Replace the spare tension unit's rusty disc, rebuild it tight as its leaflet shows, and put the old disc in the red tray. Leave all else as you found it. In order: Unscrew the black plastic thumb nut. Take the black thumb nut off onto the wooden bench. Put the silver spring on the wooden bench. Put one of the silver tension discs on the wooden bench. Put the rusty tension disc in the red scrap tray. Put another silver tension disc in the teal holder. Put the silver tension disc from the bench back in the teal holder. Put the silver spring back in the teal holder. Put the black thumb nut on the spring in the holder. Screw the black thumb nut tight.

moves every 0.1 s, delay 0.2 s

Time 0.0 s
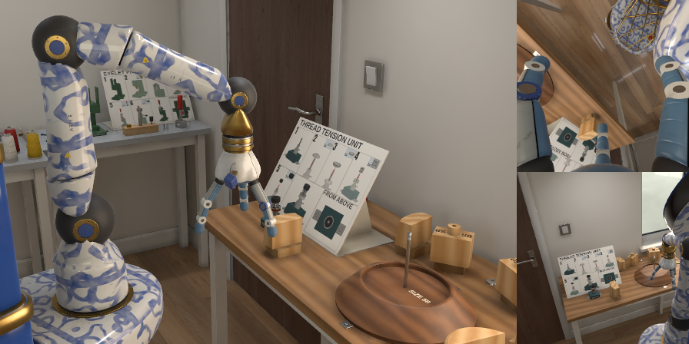C519 R489623534500600500421500562142t500418647i571541647m429541647e413535525

hold
B503500500
B512500500
B523500500
B532500500
B537500500
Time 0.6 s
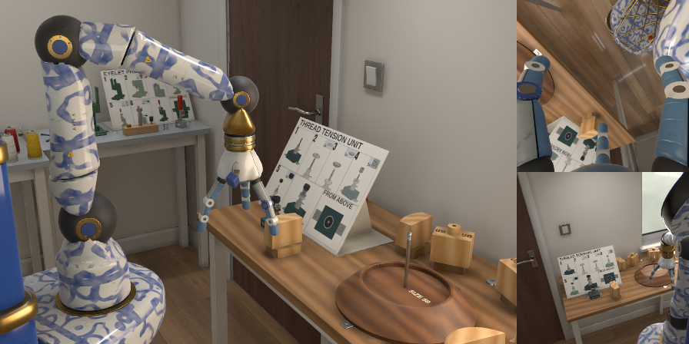C519 R491623537500600500421500562142t500418647i571541647m429541647e414535527

B538500500
B535500500
B528500500
B517500500
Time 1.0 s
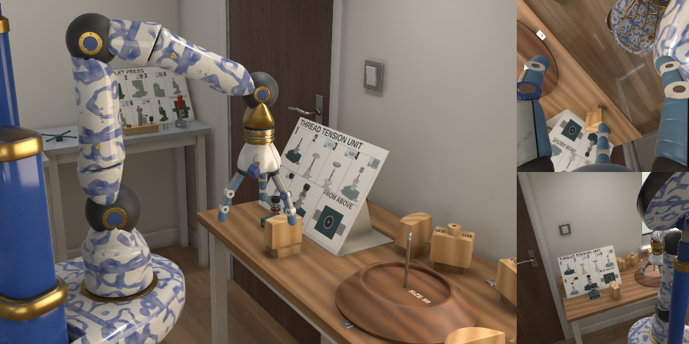C519 R501623550500600499421500562142t500418647i571541647m429541647e423535539

hold
hold
hold
hold
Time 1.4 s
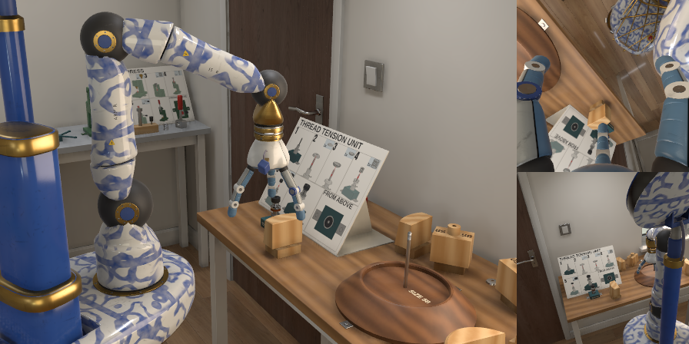C519 R505623554500600499421500562142t500418647i571541647m429541647e428535545

hold
hold
hold
hold
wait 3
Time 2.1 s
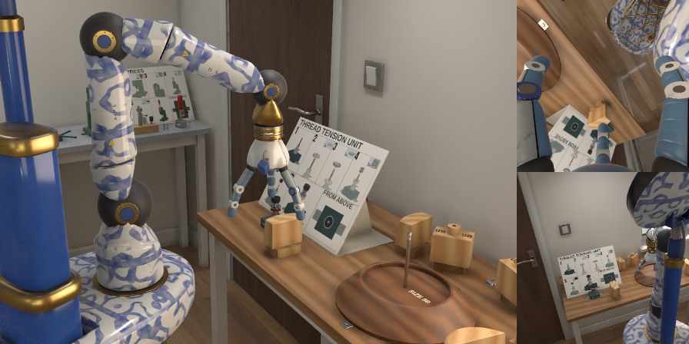C519 R505623554500600500421500562142t500418647i571541647m429541647e428535545

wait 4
R501502511500514500500t500504500i496498500m504498500
R502505522501528500500t500510500i492495500m508495500
R502506530501537500500t500512500i490494500m510494500
R502506534500543500500t500510500i491495500m509495500
R503507536500545500500t500507500i491495500m509495500
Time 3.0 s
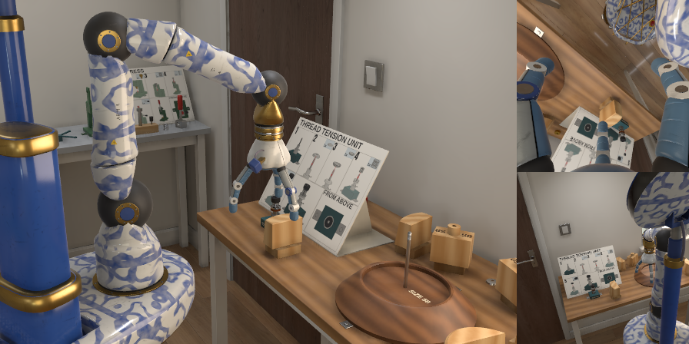C519 R505624560500600500441500581133t500426647i564537647m436537647e430535546

R503508536501545500500t500505500i491495500m509495500
R502507535501545500500t500505500i491495500m509495500
R502507535501545500500t500506500i491495500m509495500
R503507536501545500500t500507500i491495500m509495500
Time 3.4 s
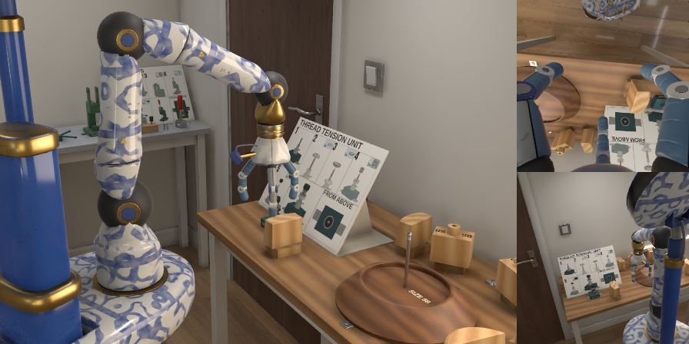C519 R507628577500600499512501599106t500436647i552530647m448530647e437535550

R503507535501545500500t500508500i490494500m509494500
R503507535501545500500t500508500i490494498m510494498
R503507535501545500500t500508500i490494494m510494494
R503507535500545500500t500508500i490494489m510494490
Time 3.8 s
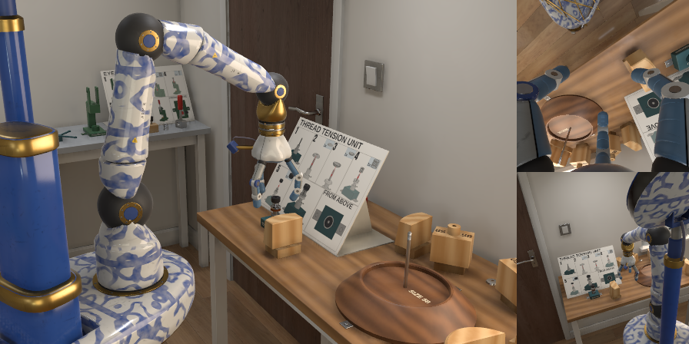C519 R509631593500600499572500570083t500446647i540523647m459523647e445536554

R502507535500545500500t500508499i490494488m511494488
R502508536501545500500t500511494i490495492m510495492
R503508535501545500500t500512489i497498496m505497495
R503507535501545500500t500512487i498499498
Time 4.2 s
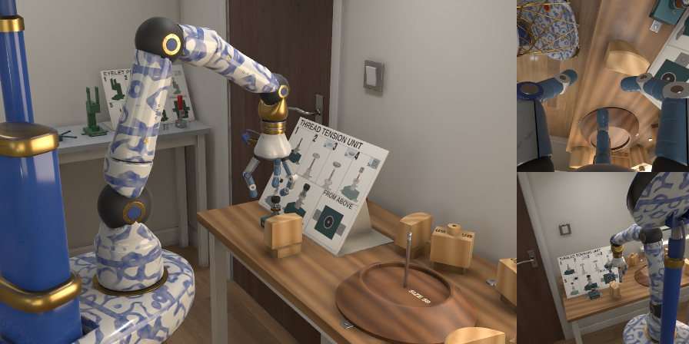C519 R510634609500600499600500510054t500457645i527516634m473516634e453539562

R503507535501545499500t500511491i497498499m503498499
R502507535500545499500t500508496m502499500
R503507535500546500500t500503503i494497498m506497498
R503507535501545500500t500494503i499499500m501500500
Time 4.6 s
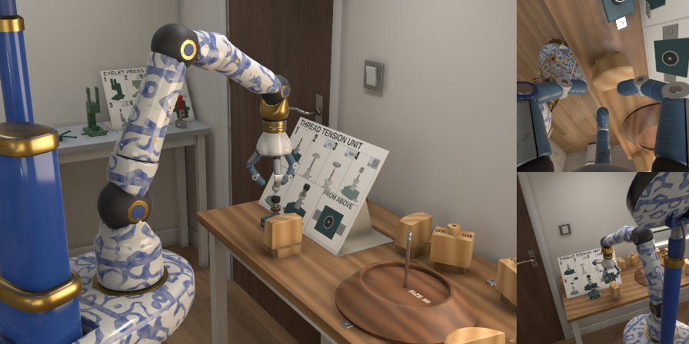C519 R511637622500600499588500453040t500471633i524514632m476514632e457542569

R503507533501544499500t500498499i500500501e508513522
R502506527500545499500t500503497
R502506521500545500500t500511495i494497497m506496497
R501509520501543500500t500515493i486492491m514491491
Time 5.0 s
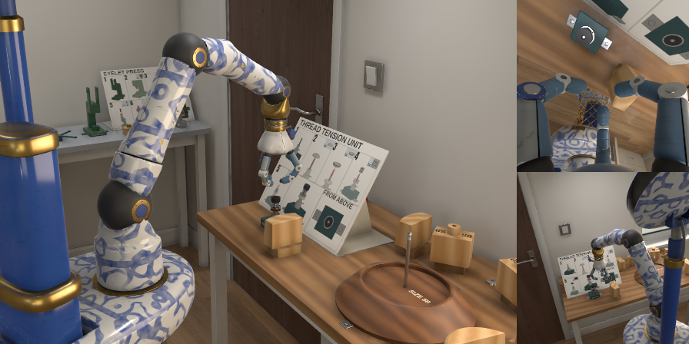C519 R513640637500600499540500408038t500469634i522513632m478513632e461548580

R501512521501542499500t500500501i502501501m498501501
R502514519500542499500t500495503
R501514516500541500500
R501513511500537500500e494511519
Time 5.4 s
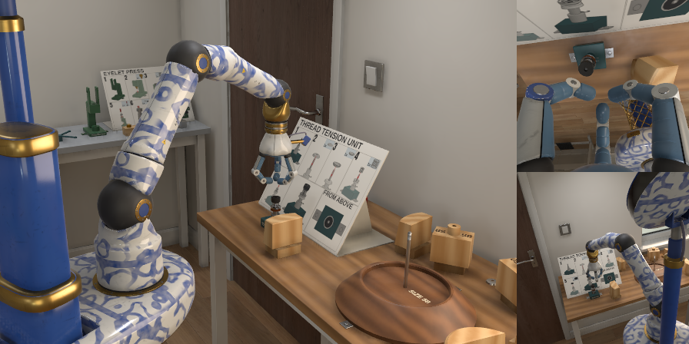C519 R514644646500600500476500403023t500479631i516509630m484509629e462553589

R501512507500531500500i501501500e479513528
R501510506500528499500e466519538
R501508506500525499500e461527542
R502504504500517499500e470525532
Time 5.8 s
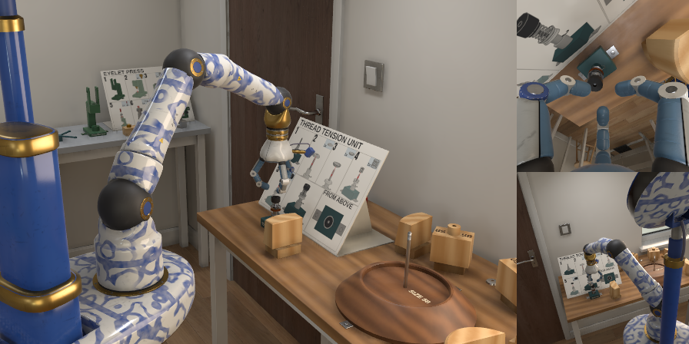C519 R514650650499600500430499428036t500474633i522513633m478513632e458558599

R502500502e484514515
R501499499500502499500
hold
R500500500
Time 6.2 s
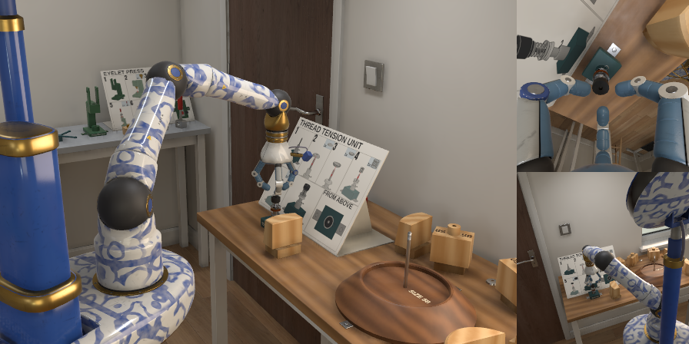C519 R514652652500600500417500444036t500474633i522513633m477513633e446567612

R500503501
R499509502
R499513502
R499513501
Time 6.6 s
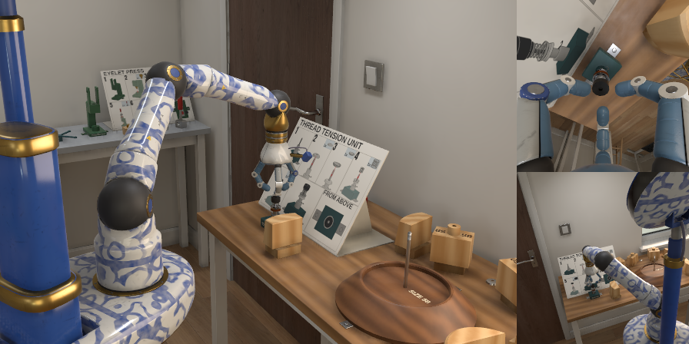C519 R514653652500600500417500444036t500474633i522513633m477513633e446568612

R500511501
R500509500
R500507500
hold
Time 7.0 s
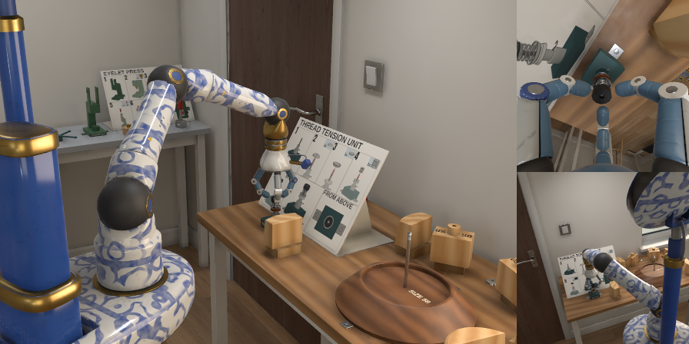C519 R514658653500600500417500444036t500474633i522513633m477513633e447570614

hold
hold
R500500500500499500500t500506500i496497500m504497500
hold
R500500500500498500500i496497500m504497500
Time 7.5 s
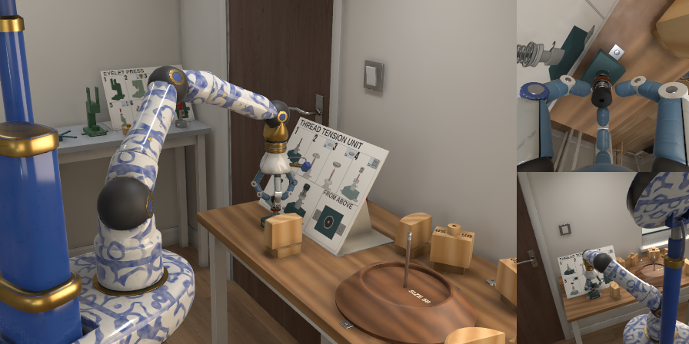C519 R514659653500600500417500444036t500474633i522513633m477513633e447571614

Rt500498500i496498500m504498500
R500499500500498500500i496498500m504498500
Ri496498500m501500500
R500500500500498500500i495497500
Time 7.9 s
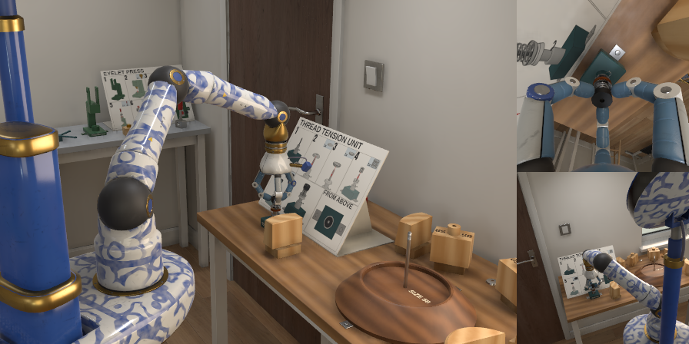C519 R514659653500600500418500442026t500479633i518510633m482510633e447571614

R500500500500496500500t500504498i496498497m505498497
R500500500500483500500t500507496i492496494m510495494
R500500500500468500500t500509495i489494491m513493491
R501499500500456500500t500506497i491494493m511495494
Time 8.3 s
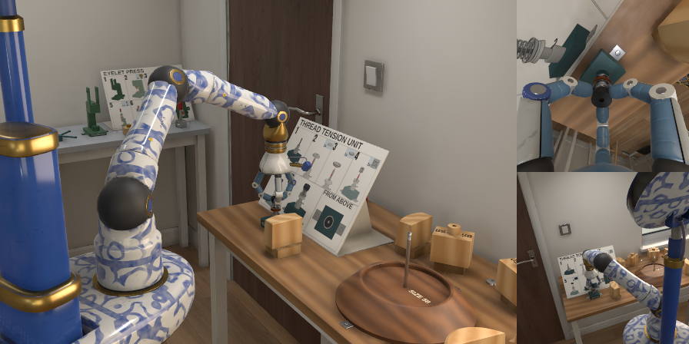C519 R514659652500600500421500439024t500477632i515509633m482510633e447570614

R500499500500448500500t500506497i491492493m511495493
R500499500500445500500i494490494m511498494
R500499500500445501500i494488493m513499493
R500499500500444500500t500505497i495489494m511500495
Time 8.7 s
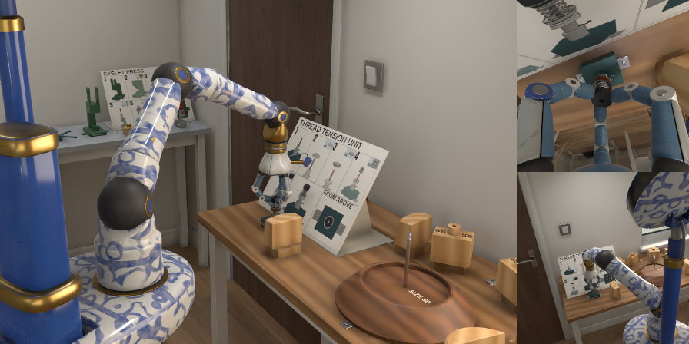C519 R514660653500600500470500405020t500480631i512512632m483506632e450567611

R500499501500444500500t500506497i492490493m511498494
R499499501500445500500
R499499501500445500500i490490492m510496494
R499499501500445500500i491490493
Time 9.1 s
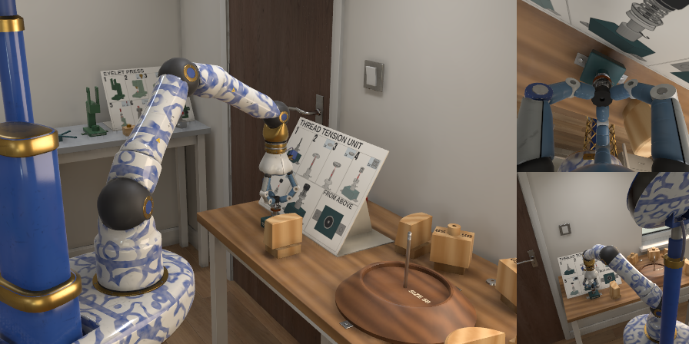C519 R514659652500600500550500413020t500480631i515510632m486508632e455564607

R498500501500444501500
R498500501500445501500
R497500501500445500500
R497500501500445500500
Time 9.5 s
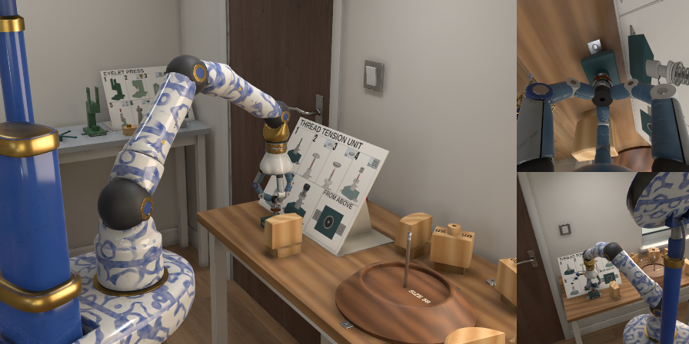C519 R515659652500600500599500488020t500481631i515510632m486509632e461562602

R497500500499445500500e507499494
R497500500499444501500
R496500500500445501500
R496500499500445501500i490490492
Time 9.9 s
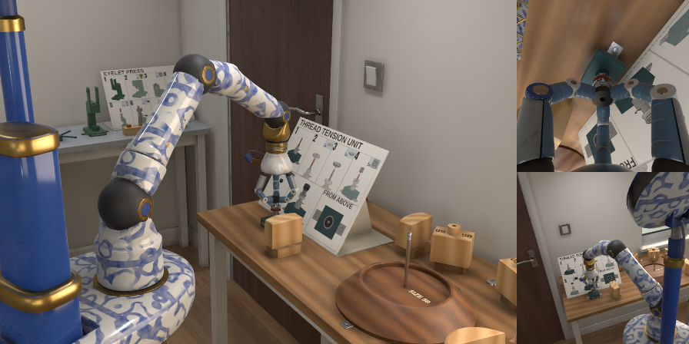C519 R515659653501600500576499565020t500481631i515510632m486509632e465562598

R496500499500445500500
R496500499500445500500
R496500498500445500500
R497500498499445500500
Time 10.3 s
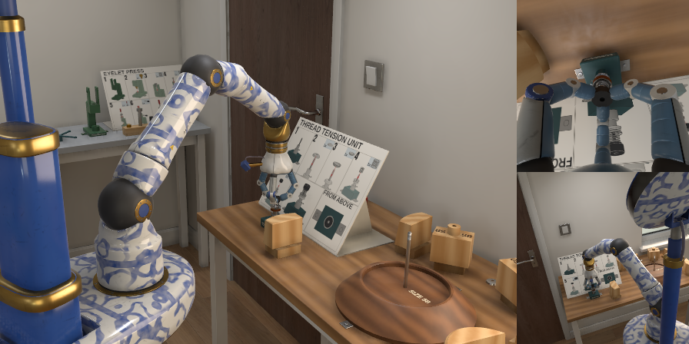C519 R515659653500600500513500599020t500481631i515510632m485509632e468561596

R497500498499445500500t500506496i491490492m511497493
R497500498500445501500
R498500498500445501500
R498500498500445500500
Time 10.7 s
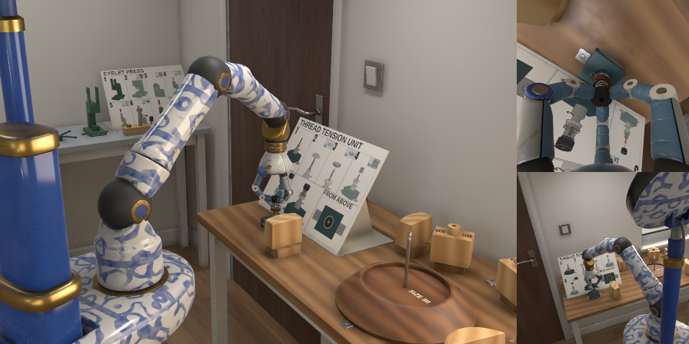C519 R515659653501600500436500577020t500480632i514509632m485508632e473562592

R499500498500445500500
R499500498500445500500
R499500499500446500500
R499500499500445500500
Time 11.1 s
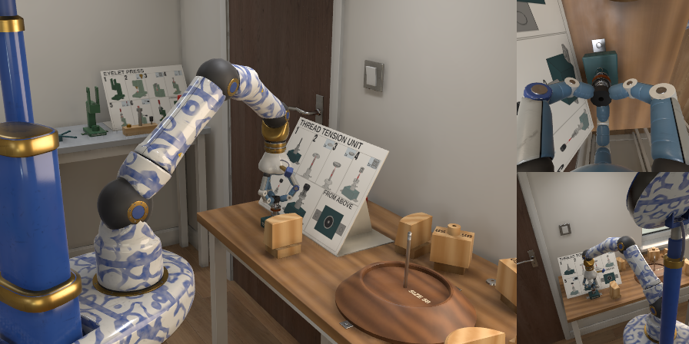C519 R514659653500600500400500505020t500479632i515508632m486508631e478563588

R500500500500445500500t500508496i491491493m509498495
R500500500500452501500
R499500501500461501500e513507492
R499500501501477500500
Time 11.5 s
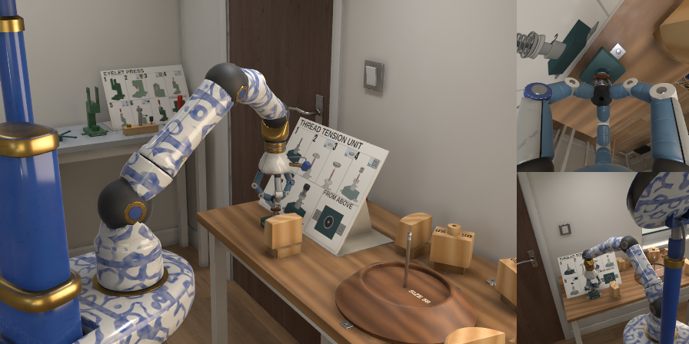C519 R514659652501600500428500431020t500479631i516508632m487509631e483565585

R499500501501492500500m507496495
hold
hold
R501499501t500504498i494495497m503498498e504503498
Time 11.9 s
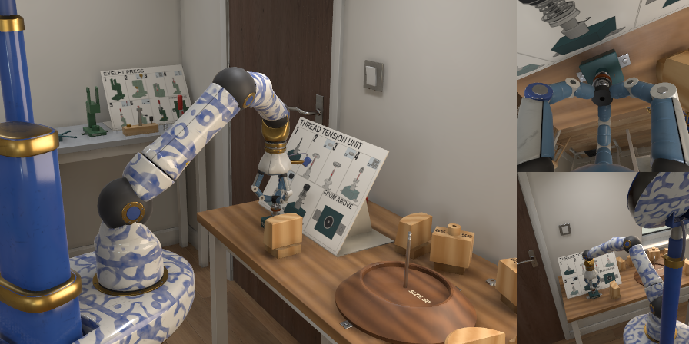C519 R514659652500600500459500409020t500480631i516508632m488510631e486566583

R502499500500502500500t500501500i499500500m501500500e506505497
R502499500500503500500t500499500i501500500m499500500e505504498
R502500501500506500500t500498500i502500500m499501500e504503499
R501500500500518500500t500497499i502500499m498501499
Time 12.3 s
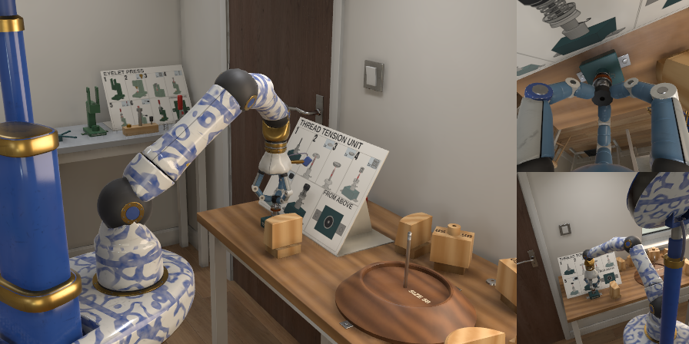C519 R515659652500600500458500409021t500480632i516509633m487510632e488567582

R500500500500533500500t500497500i502501500
R500500500499545500500t500497500i504503499m494501499
R500500500499552501500t500498501i503503500m493501500
R500500500500555501500m494501501
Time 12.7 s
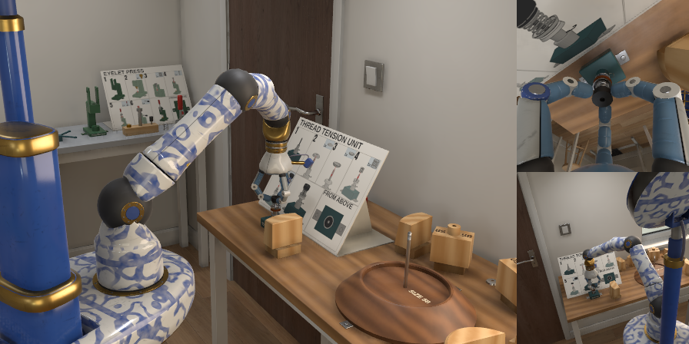C519 R515659652500600500435501424027t500477631i519510633m484513632e487567582

R500500500500555500500m498500501
R500499500499555500500
R500499500499555500500
R500500500499555500500
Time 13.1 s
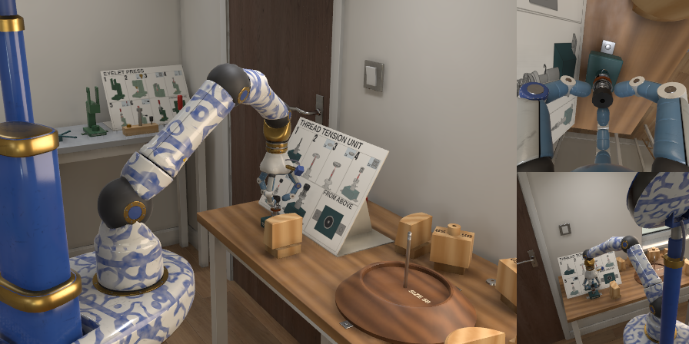C519 R515659652500600500400500493034t500475632i521512632m478513632e483564585

R500500500500555500500
R500500500500555500500
R500500499499555500500
R500500500499555500500
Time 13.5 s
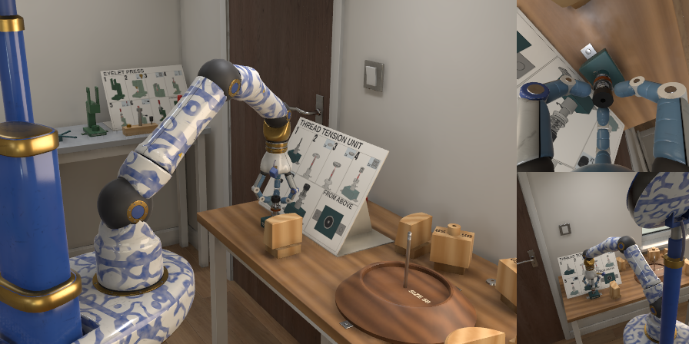C519 R515659653500600500427500569034t500475632i521513632m478513632e477562589

R500499500500556500500
R500499500500556500500
R500500499500555500500
R500500500500555500500
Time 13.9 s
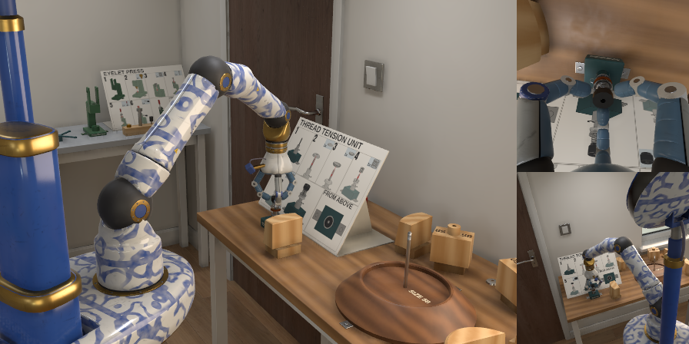C519 R515659653500600500502500600034t500475632i521513632m478513632e473561593

R500500500500554500500
R500500500499555500500
R500500499499555500500
R500500499500555500500
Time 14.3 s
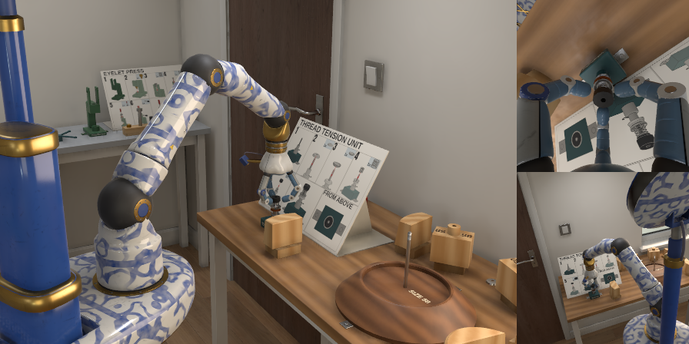C519 R515659653500600500575500567034t500475632i521513632m478513632e468561596

R500500500500555500500
R500499500500556500500
R500499500500555499500
R500500500500555499500
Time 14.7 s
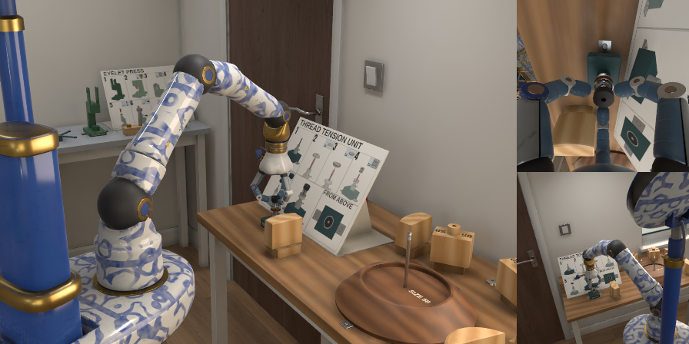C519 R514659652500600500599500490034t500475632i521513632m478513632e463562600

R500500500500555500500
R500500500500555500500
R499500500500555500500
R499500500500555500500
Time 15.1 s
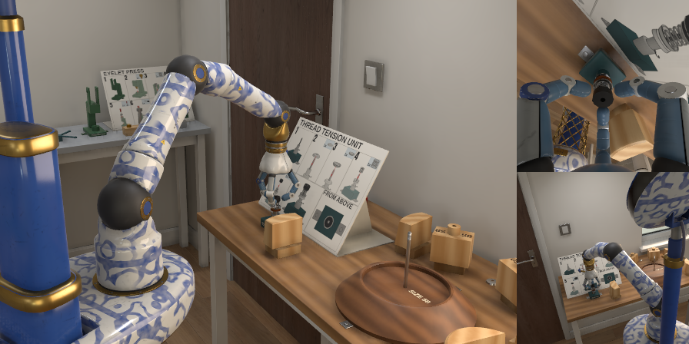C519 R514659653500600500560500420034t500475632i521513632m478513632e459563604

R500500500500555500500
R500500500500555500500
R500499500500554500500
R500499500500548500500
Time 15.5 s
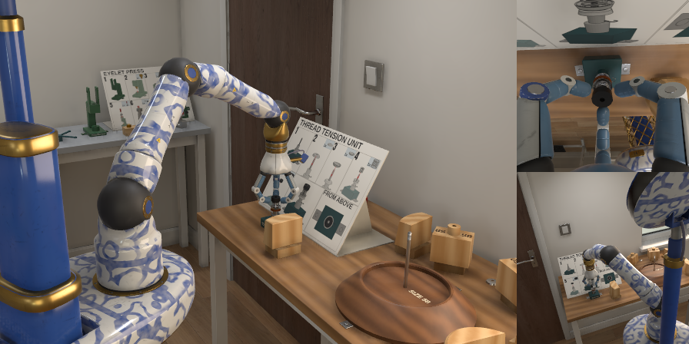C519 R514659653500600500482500402034t500475632i521513632m478513632e454565607

R500500499499540500500e485511513
R500500500499523500500
R500500501e493506506
hold
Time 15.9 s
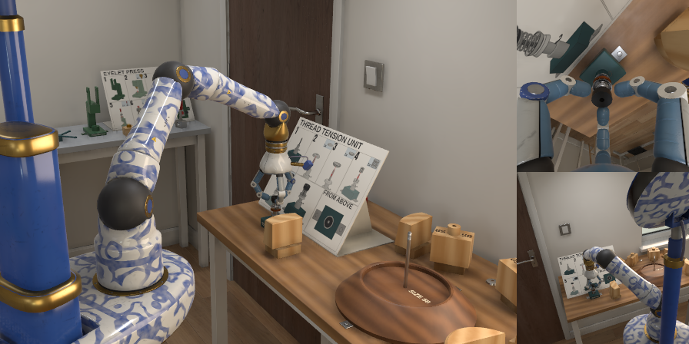C519 R514659652499600500421500438034t500475632i521513632m479513632e449568612

hold
Rt500503500i498499500m502498500
R501500500500499500500t500506500i496497500m504497500
R500500500500498500500
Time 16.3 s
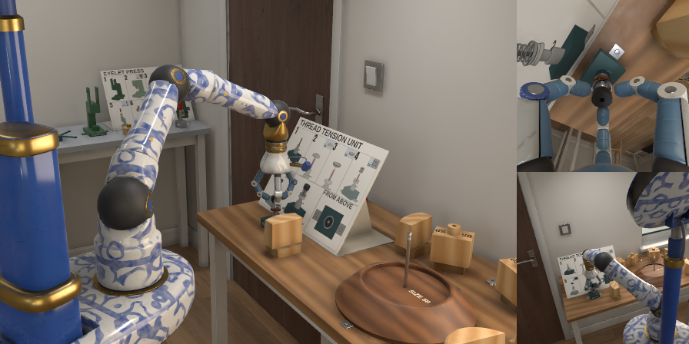C519 R514659653500600500417499444034t500475632i521513632m479513632e448570614

R500500500500498500500t500504500i496498500m504498500
R500499500500498500500t500500501i496498500m504498500
R500500500500495500500t500498500i496498500m504498500
R500500500500482500500t500500499i498499499m502499499
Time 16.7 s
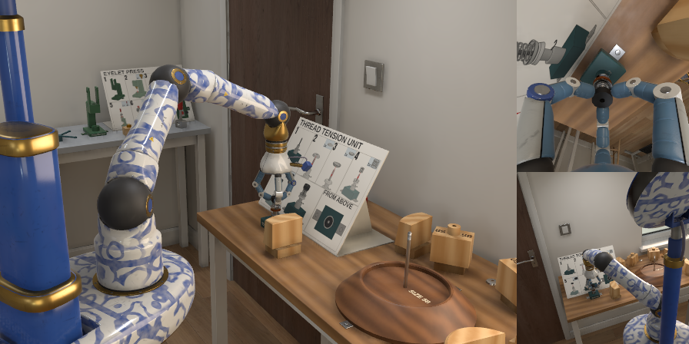C519 R514659653500600500419500442024t500480633i518510633m482510633e448570613

R500500500500468500500t500503498i496497497m504498497
R500500500500456500500t500506497i493496495m507497495
R500500499500449500500
R500499500500445500500t500504498
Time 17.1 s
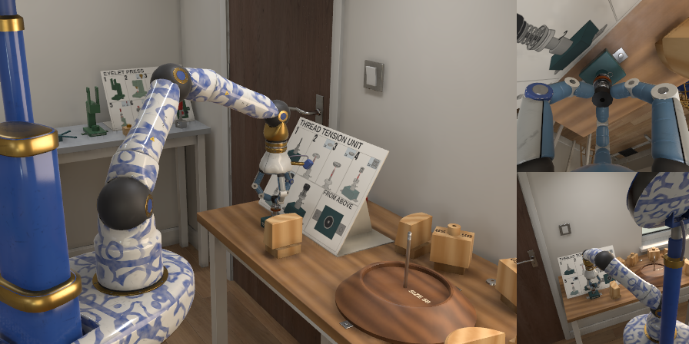C519 R514659653500600500437499423023t500480632i516510633m483509633e449569612

R500499500500444500500
R500499500501445500500
R500499499500445500500
R500499499500445500500
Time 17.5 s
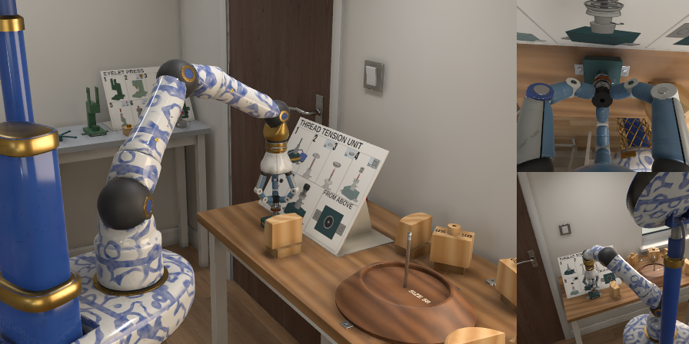C519 R514659653500600499511499401021t500480632i516509632m484509632e453565608

R499499500500444501500
R499499499500445501500
R499499499500445500500
R499499499500445500500
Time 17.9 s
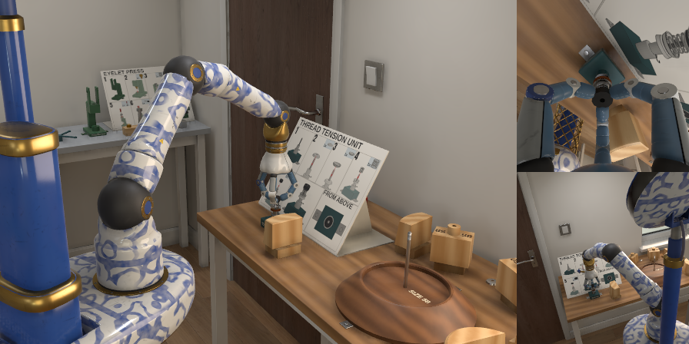C519 R515659653500600500580500440021t500480632i516509632m484509632e458563604

R500500499500445500500
R500499499500445500500
R500499499500445500500
R500500499500445501500
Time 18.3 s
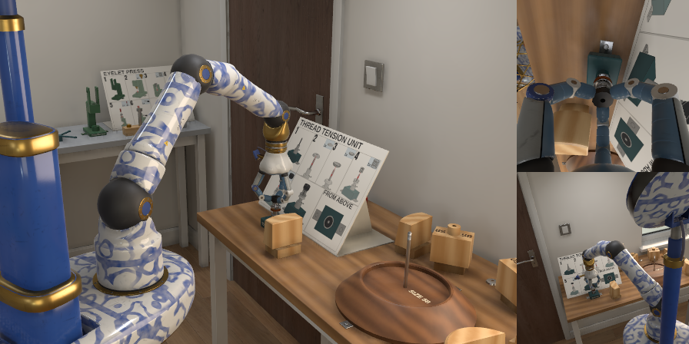C519 R515659653500600500598500519021t500481632i516509632m484509632e463562600

R500499499500445501500
R500499499500445500500
R500499499500445500500
R500499499500445500500
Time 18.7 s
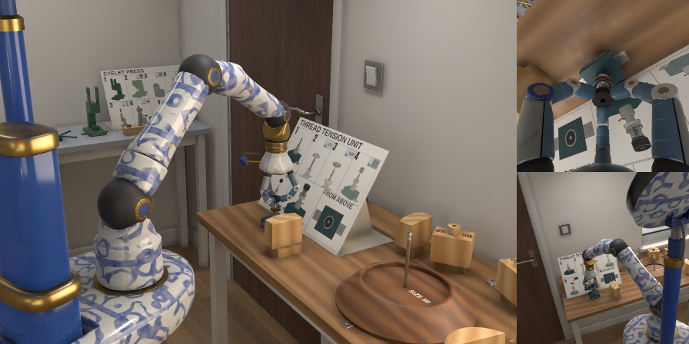C519 R515659653500600500553500585021t500481632i516510632m484509632e468561596

R500500499500445500500
R500499499501445500500
R500499499501444500500
R500499499500445500500
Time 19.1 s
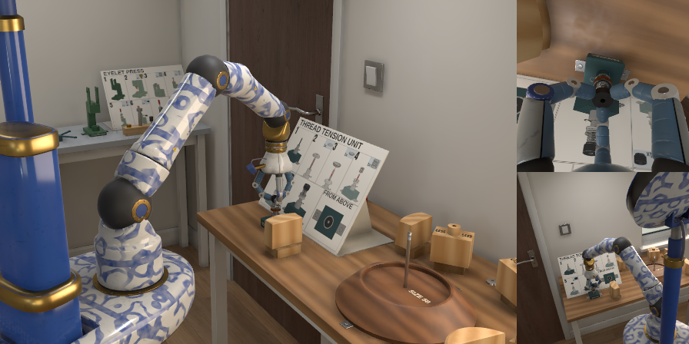C519 R515659653500600500473500596021t500481632i516510632m484509632e472561593

R500499500500445500500e509503495
R501499500500445500500
R500499500500445500500
R500499500501445500500
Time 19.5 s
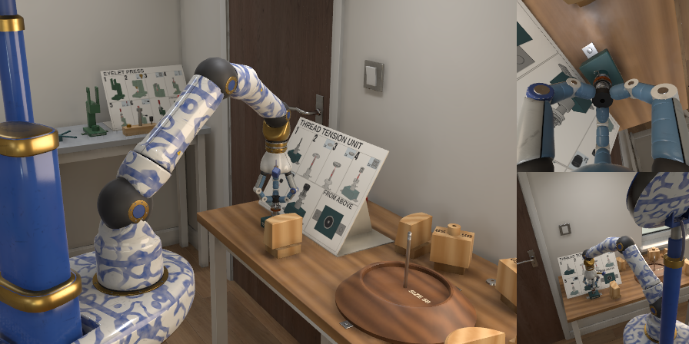C519 R515659652500600500411500545021t500481632i515510632m484509632e477562590

R500499500501445500500
R500499500500445500500
R500499500500446500500
R500499500501452500500
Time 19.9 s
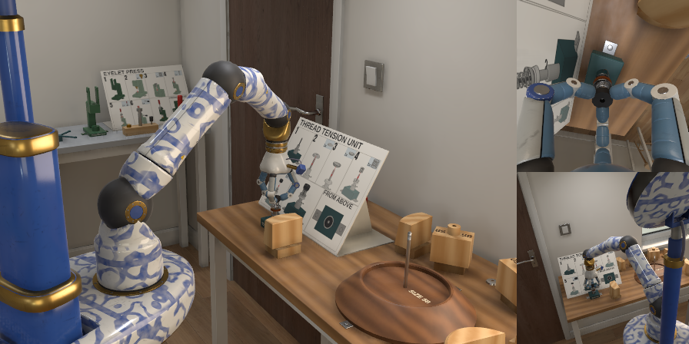C519 R515659652500600500410500456021t500481632i515509632m484509632e483564585

R500499500501461500500e513507491
R500499500500477500500
Ri494497496m507498496
hold
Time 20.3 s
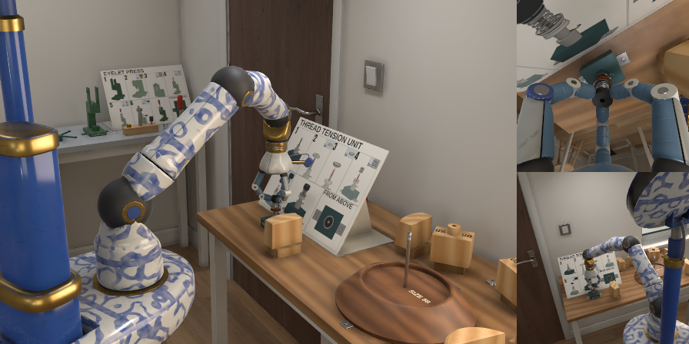C519 R515659652500600500452500412021t500481632i516509632m484509632e486566583

hold
Rt500502499i497499498m504499498e504502497
R499499500500501500500t500499500i499500500m500499500
R500500500500502500500i501500500m499500500e504503497
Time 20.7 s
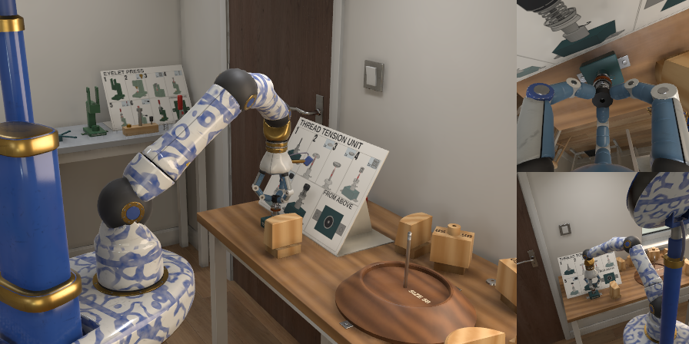C519 R515659652500600500458500409021t500481632i516510632m484509632e487567582

R500500500500505500500t500498500i501500500m498501500e504503497
R500500500500518501500t500498500i502501500
R499500500500532500500t500497500m498501500
R499499500500544500500t500497500i503502500m497502500
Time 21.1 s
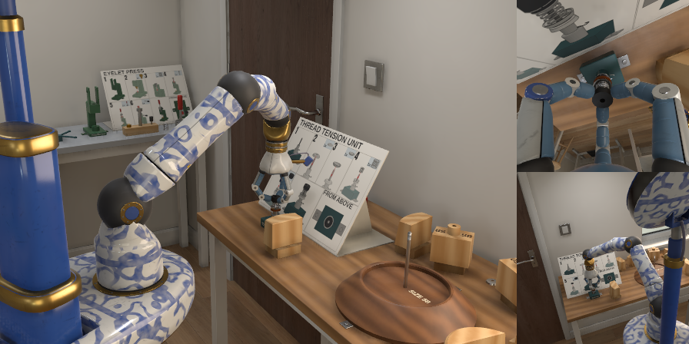C519 R515659652500600500451500413025t500479632i517510633m482510633e489568581

R500500499499552500500
R501500500499555500500i502501500
R500500500500555500500i502501500m499501500
R500499500500555500500
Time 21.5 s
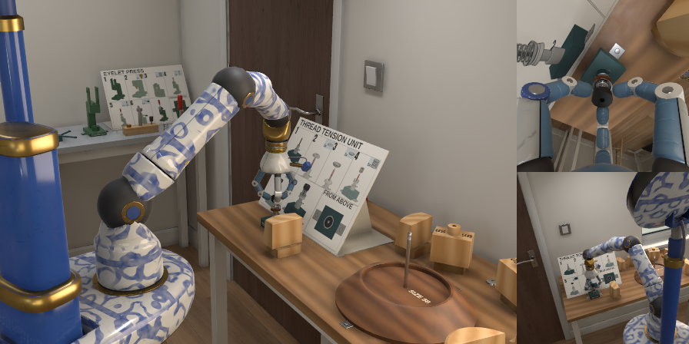C519 R515659652500600500411500454031t500476632i520512633m480512633e486566583

R500499500500555500500
R500500500499555500500
R500500500499555500500
R500499500500555500500
